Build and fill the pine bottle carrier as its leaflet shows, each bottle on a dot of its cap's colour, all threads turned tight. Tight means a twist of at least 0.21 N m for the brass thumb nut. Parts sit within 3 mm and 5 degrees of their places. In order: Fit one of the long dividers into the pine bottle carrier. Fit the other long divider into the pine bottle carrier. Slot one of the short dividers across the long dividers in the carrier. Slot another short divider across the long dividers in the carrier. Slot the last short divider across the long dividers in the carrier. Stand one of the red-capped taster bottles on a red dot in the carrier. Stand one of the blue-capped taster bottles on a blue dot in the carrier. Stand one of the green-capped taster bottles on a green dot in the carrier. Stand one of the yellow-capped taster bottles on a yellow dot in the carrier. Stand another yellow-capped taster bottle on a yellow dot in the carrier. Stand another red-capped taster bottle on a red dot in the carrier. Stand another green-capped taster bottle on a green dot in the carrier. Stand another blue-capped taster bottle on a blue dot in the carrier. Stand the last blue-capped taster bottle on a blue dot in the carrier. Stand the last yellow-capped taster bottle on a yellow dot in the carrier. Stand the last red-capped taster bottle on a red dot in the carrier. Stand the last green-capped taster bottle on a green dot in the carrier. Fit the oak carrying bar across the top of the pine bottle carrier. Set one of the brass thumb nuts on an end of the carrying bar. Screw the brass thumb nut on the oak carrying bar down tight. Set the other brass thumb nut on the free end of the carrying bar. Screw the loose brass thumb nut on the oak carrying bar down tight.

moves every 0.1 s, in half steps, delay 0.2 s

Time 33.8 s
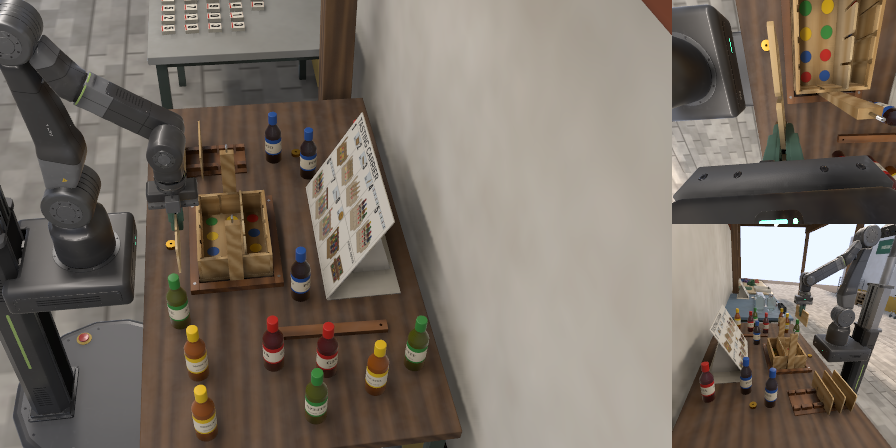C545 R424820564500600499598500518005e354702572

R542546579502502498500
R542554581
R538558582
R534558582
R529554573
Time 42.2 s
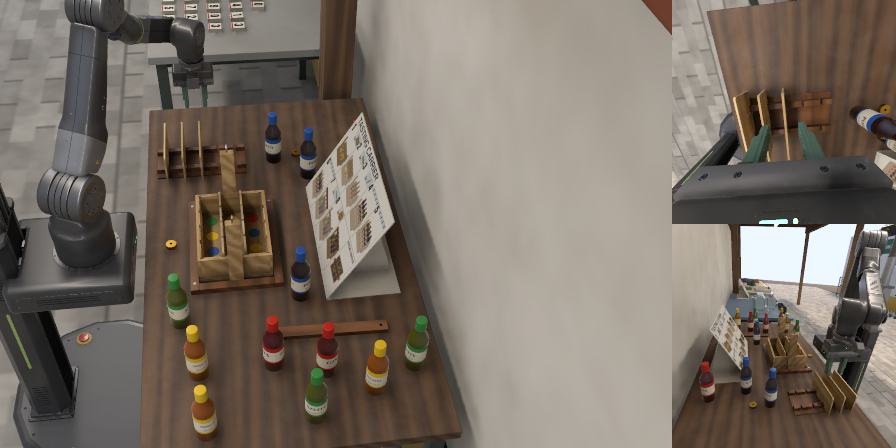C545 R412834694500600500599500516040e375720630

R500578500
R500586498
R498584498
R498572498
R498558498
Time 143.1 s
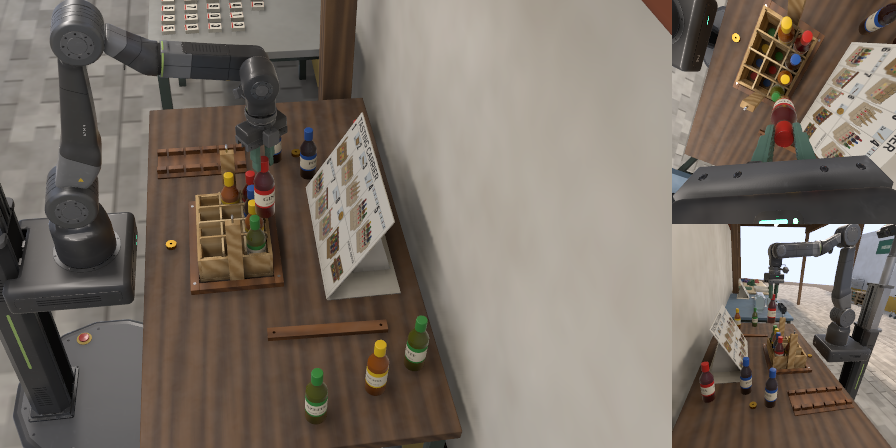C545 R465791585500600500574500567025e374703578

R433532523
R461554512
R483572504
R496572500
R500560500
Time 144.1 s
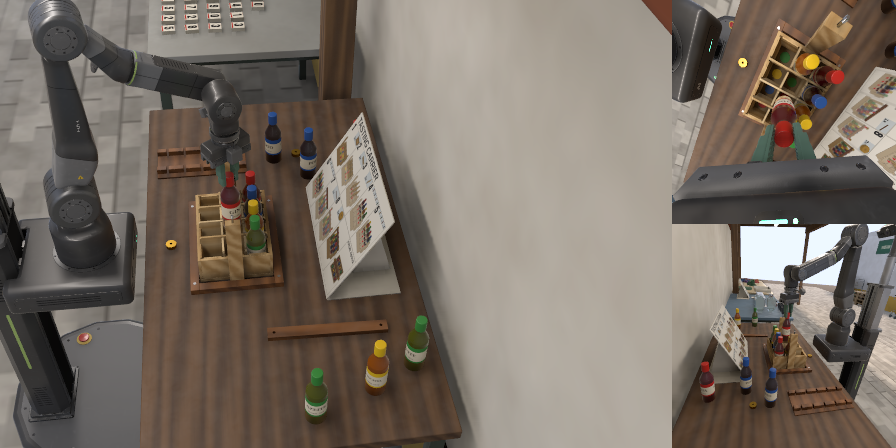C545 R447814592500600500574500567025e372703579

hold
hold
R500496498
R500498498
R500498498
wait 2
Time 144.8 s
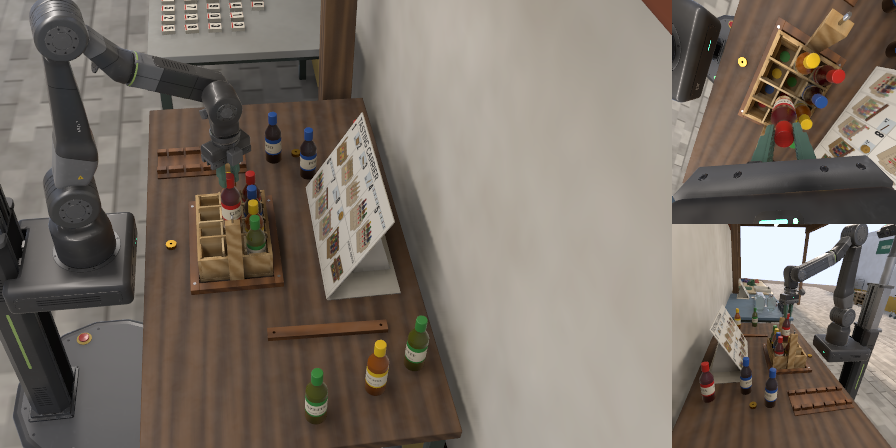C545 R448814592500600500574500567025e372703579

R498504500
R498510502
R498514502
R498520500
R498532500
R500542500
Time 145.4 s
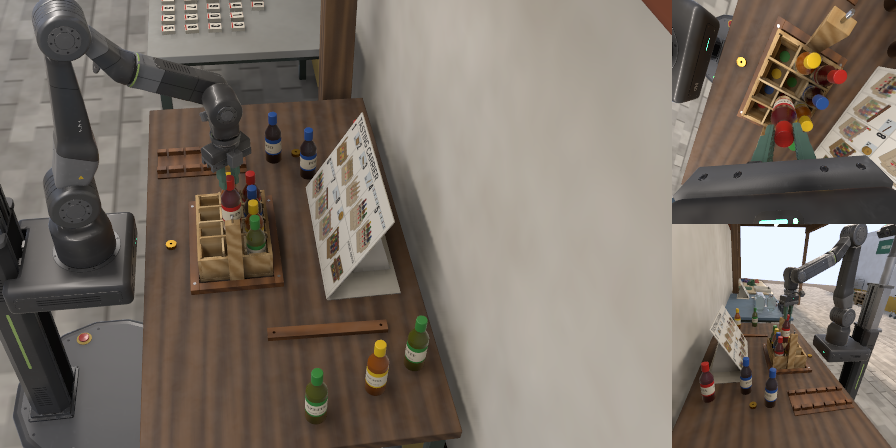C545 R448817592500600500574500567025e375703580

R500554500
R498560500
R498554500
R498544498
R498528498
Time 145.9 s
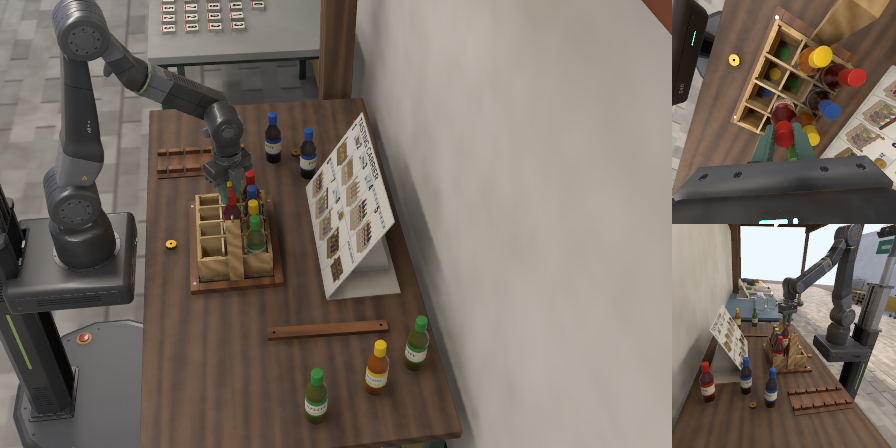C545 R448830593500600500574500567025e383705583

R496516500
hold
hold
hold
R500500498500500500525
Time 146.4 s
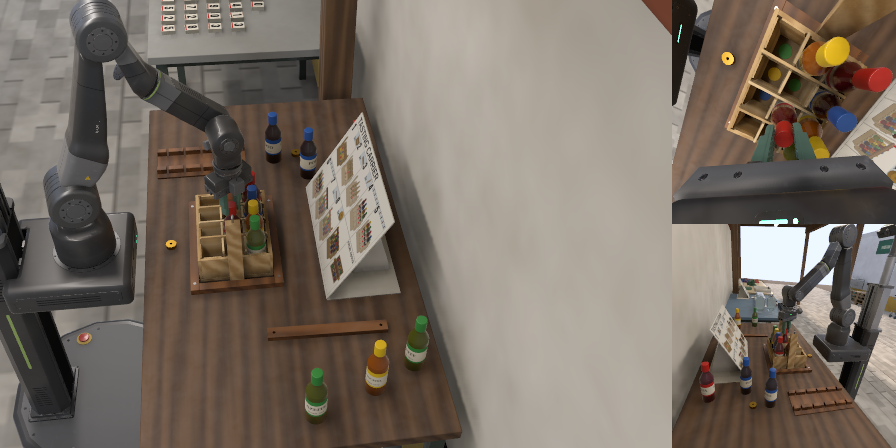C545 R447838593500600500574500567025e389707586

hold
hold
hold
R498494500
R498474500
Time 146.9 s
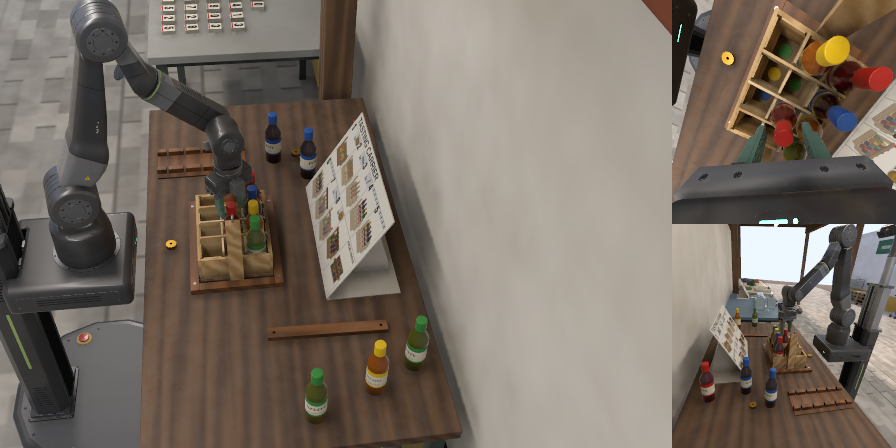C545 R448838592500600500574500567050e389707586

R500450498
R506430485
R511420471
R518418460
R523426450
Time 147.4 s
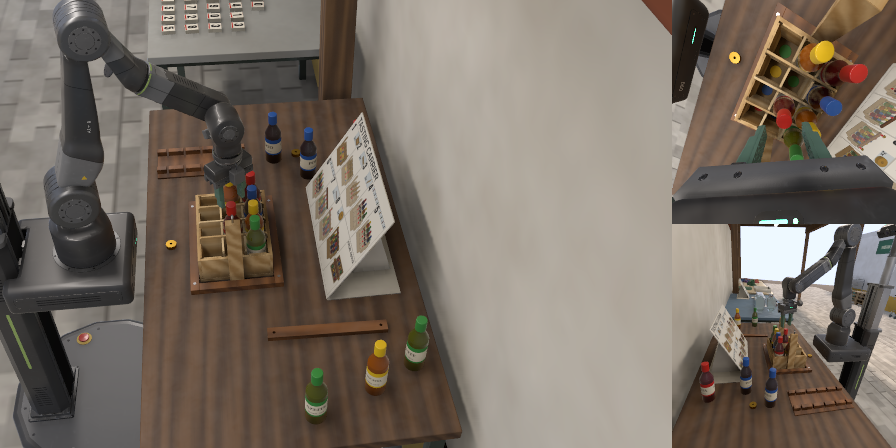C545 R449823589500600500574500567050e379704581

R529452437
R534478425
R541492412
R546498404
R549504401
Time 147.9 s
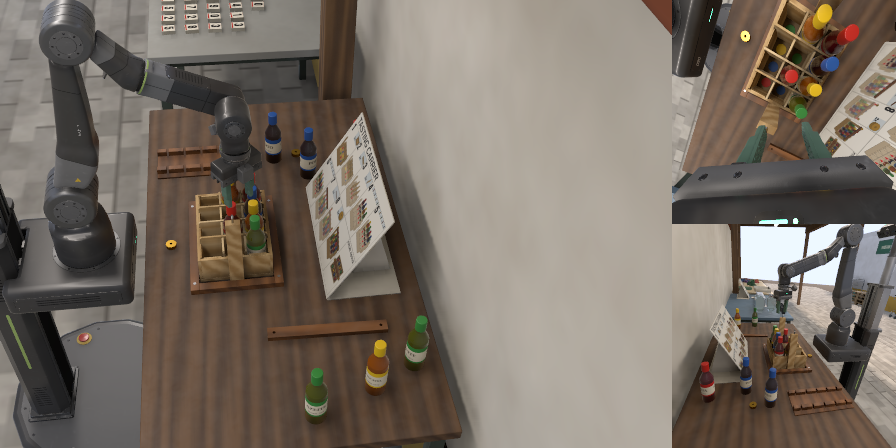C545 R458812571500600501574500567050e380704576

R547508400
R547508400
R547508400
R547510400
R547508400
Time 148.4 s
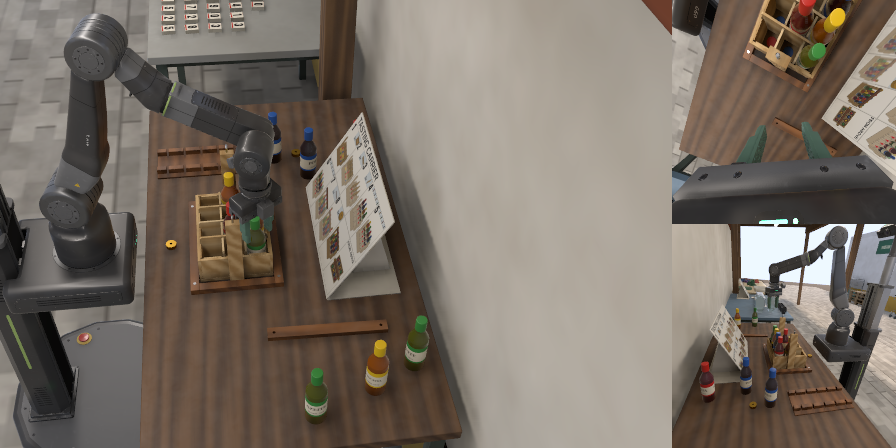C545 R471813543500600501574500567050e395709568

R546508402
R546508402
R544508402
R544508402
R544506402
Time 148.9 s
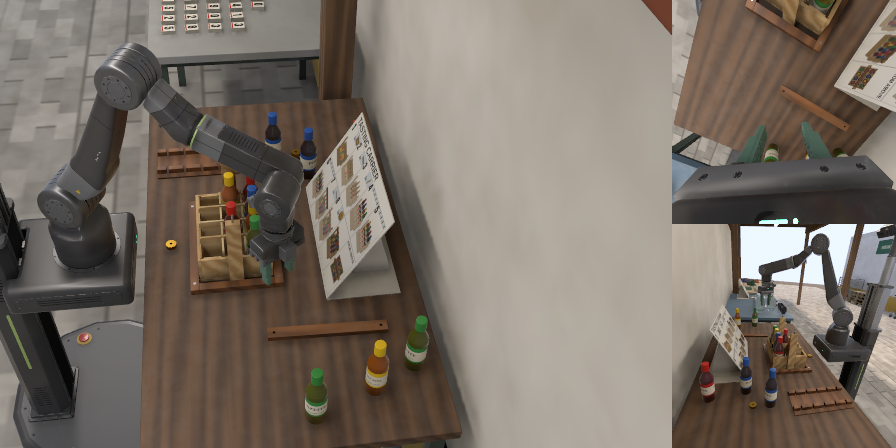C545 R485816515499600501574500567050e411718556

R544506402
R544506402
R544508404
R544508408
R539510416
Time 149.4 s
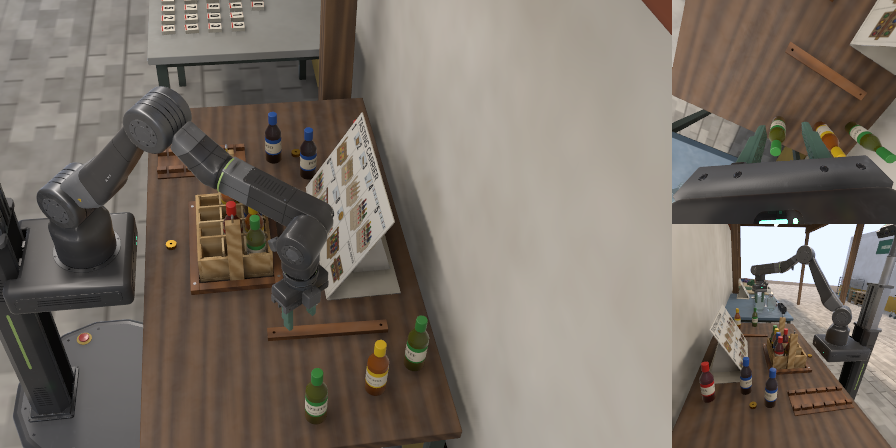C545 R498818487499600501574500567050e426733540

R529524435
R518534460
R508530481
R503520494
hold
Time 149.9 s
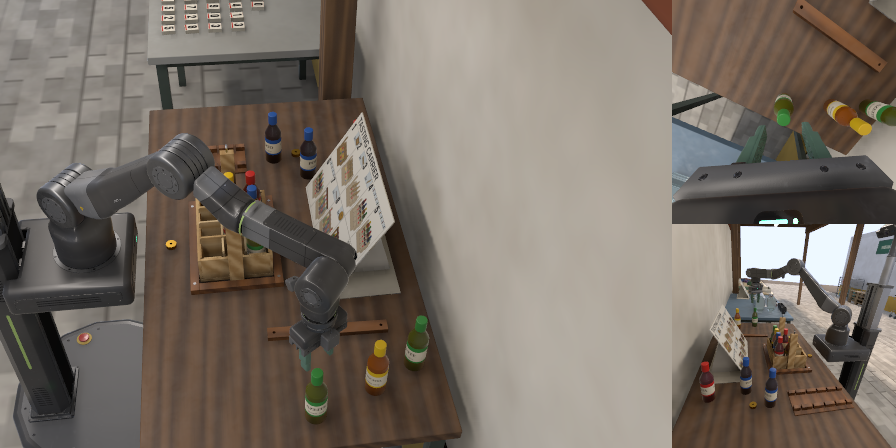C545 R505824472499600501574500567050e435747530

hold
hold
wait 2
R496498504
hold
hold
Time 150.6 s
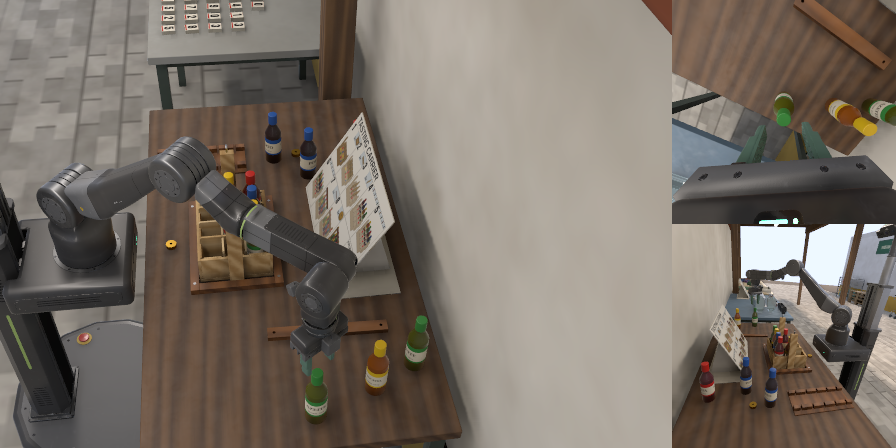C545 R505826472500600500574500567050e435748529

hold
R498518504
R496538504
R496550502
R496550502
R498538502
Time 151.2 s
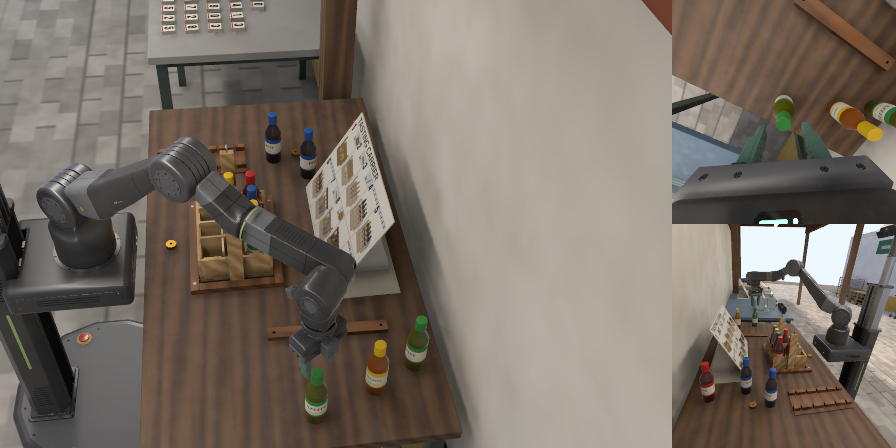C545 R505832472500600500574500567050e436749529

R498522502
R498508502
hold
hold
R498498502498500500460
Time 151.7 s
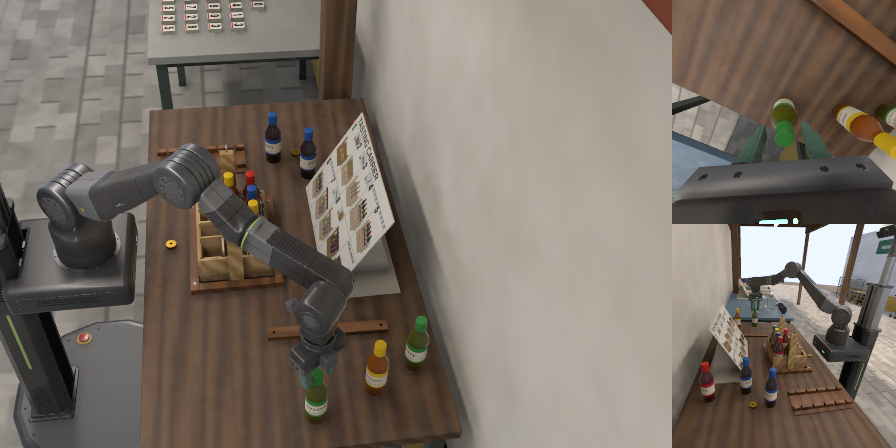C545 R505840472500600500574500567050e437751528

R498498502498500500460
R498498502500500500460
hold
R498498502
R498498502500500498473
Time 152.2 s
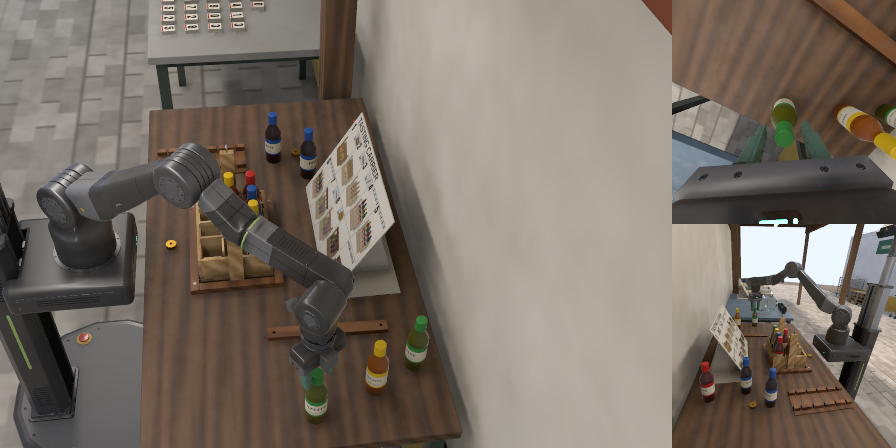C545 R505840472500600500574500567038e437751529

hold
hold
R497486506500500500500
R495464510
R487446525
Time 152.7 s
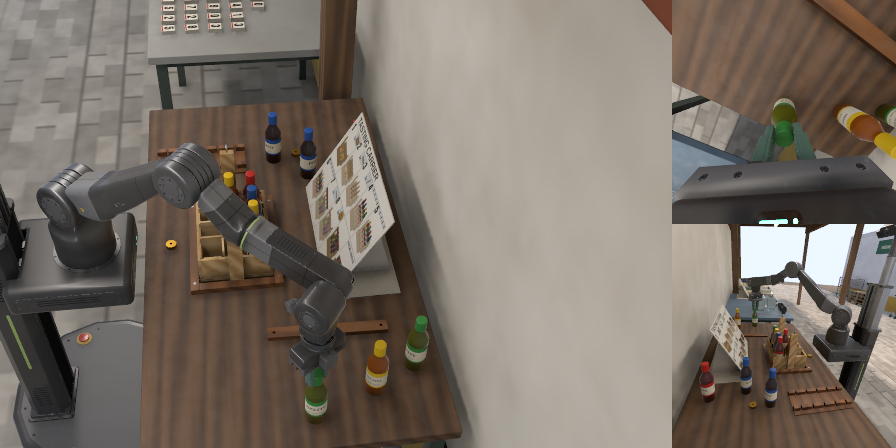C545 R505840472500600500574500567025e437751528

R479440550
R472444573
R469450587
R470454593
R472454596
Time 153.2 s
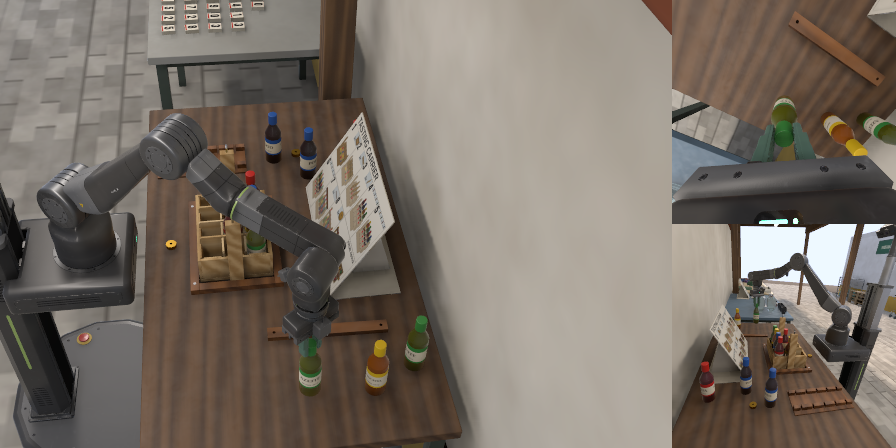C545 R500827485500600500574500567025e431739536

R474456596
R476456598
R478456598
R478456598
R478456596
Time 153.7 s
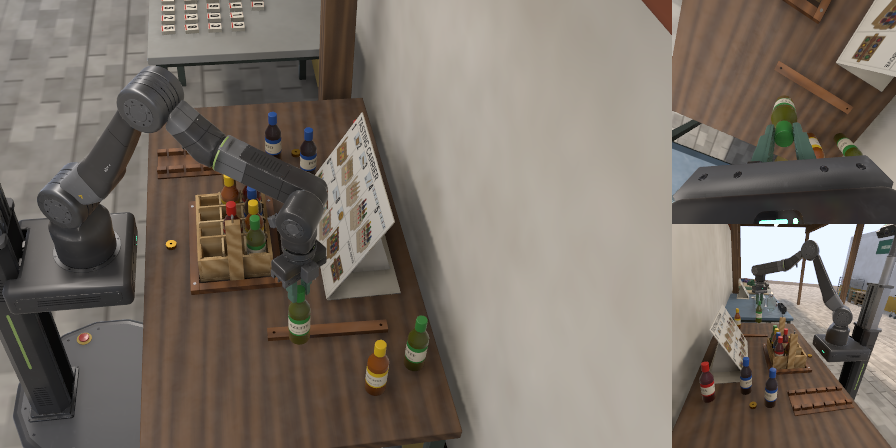C545 R493815514500600499574500567025e417721555

R478454596
R478456598
R476456598
R474456596
R472456596
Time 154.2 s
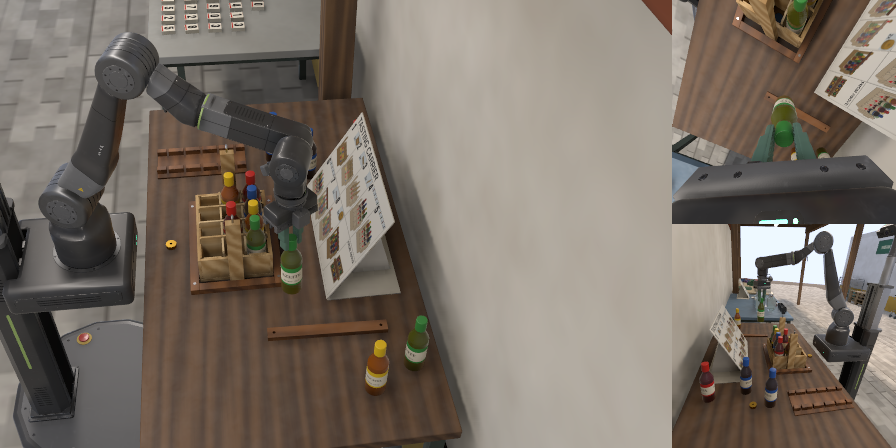C545 R487803541500600499574500567025e404712567

R470456595
R466456595
R462460591502500500500
R459470588
R455482588
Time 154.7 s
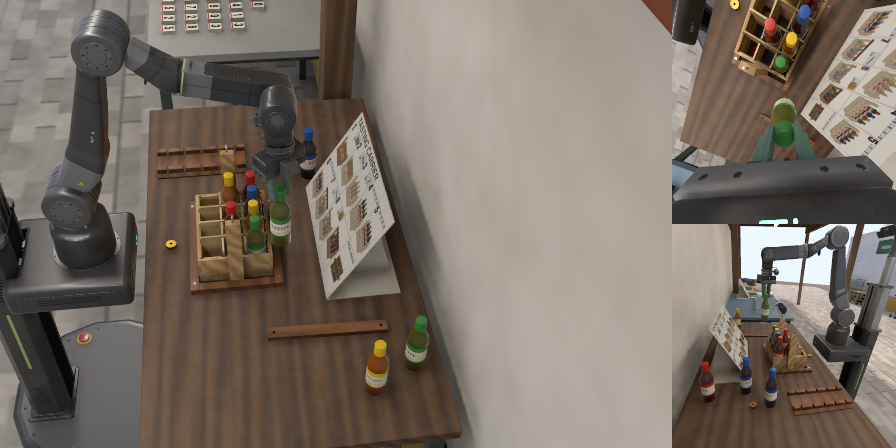C545 R480793564500600499574500567025e393708574

R446490589
R439494586
R431496583
R427498579
R422502572
